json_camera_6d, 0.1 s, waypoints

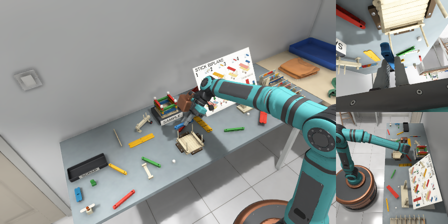R 87 52 1086, -55 79 27, 47 56 -68, 11. Base. Camera 902, -9 -73 -67
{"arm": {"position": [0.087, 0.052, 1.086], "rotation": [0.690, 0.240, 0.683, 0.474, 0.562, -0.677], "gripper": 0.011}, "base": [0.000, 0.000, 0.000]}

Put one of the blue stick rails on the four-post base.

{"arm": {"position": [0.094, 0.060, 1.095], "rotation": [0.692, 0.236, 0.682, 0.476, 0.561, -0.677], "gripper": 0.000}, "base": [0.000, 0.000, 0.000]}
